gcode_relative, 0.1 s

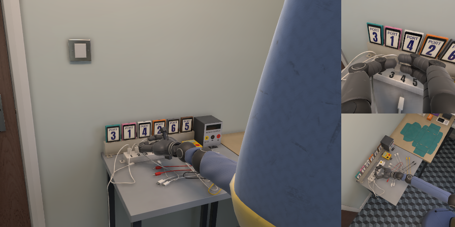R 939 -405 80, 97 -11 -22, -9 -99 7, 4, tips 0 -15 160, 15 8 158, -15 16 162. Base. Camera 48 349 602, 67 -67 -31, -70 -72 4

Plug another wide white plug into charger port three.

G91 G1 X2.5 Y0.6 Z-0.3 A-0.3 B-0.5 C-1.0 S0.0
